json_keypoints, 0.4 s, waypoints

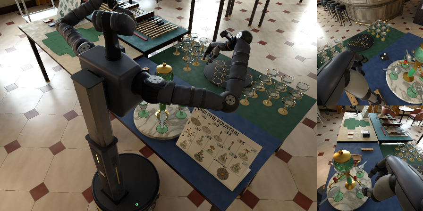R 430 -282 521, -42 27 -87, 54 84 0, 14, tips 15 26 124, 15 68 125, 6 43 74, -9 41 66, -22 39 59. L 430 279 523, -24 -44 -87, -88 48 0, 70, tips 15 12 123, 15 -102 125, 6 -44 74, -10 -40 66, -22 -39 60. Base. Camera -537 -736 1193, 56 44 -70, 63 -77 2
{"right": {"points": [480.4, -314.9, 625.1, 420.8, -296.8, 521.1, 439.1, -268.2, 521.2], "thumb": [15.1, 26.5, 124.3], "index": [14.8, 67.8, 125.2], "middle": [6.3, 43.0, 73.7], "ring": [-9.5, 40.5, 66.0], "little": [-21.6, 39.3, 59.3]}, "left": {"points": [459.0, 331.2, 626.8, 390.8, 300.4, 522.7, 470.0, 257.2, 522.7], "thumb": [15.2, 12.4, 122.9], "index": [15.1, -102.0, 124.9], "middle": [6.5, -43.5, 73.9], "ring": [-9.9, -40.3, 65.7], "little": [-21.5, -39.0, 59.6]}, "base": [0.0, 0.0, 0.000]}

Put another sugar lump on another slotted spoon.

{"right": {"points": [480.7, -314.3, 625.0, 421.1, -296.2, 521.1, 439.2, -267.8, 521.1], "thumb": [15.0, 26.6, 124.3], "index": [14.5, 68.0, 125.0], "middle": [6.2, 43.2, 74.0], "ring": [-9.5, 40.6, 65.4], "little": [-21.4, 39.2, 58.7]}, "left": {"points": [459.7, 331.1, 626.5, 391.7, 300.2, 522.3, 470.7, 257.1, 522.4], "thumb": [14.9, 12.0, 123.1], "index": [15.1, -106.0, 123.3], "middle": [6.5, -43.6, 73.4], "ring": [-10.0, -40.4, 65.6], "little": [-21.3, -39.0, 59.7]}, "base": [-13.9, 1.6, -0.232]}
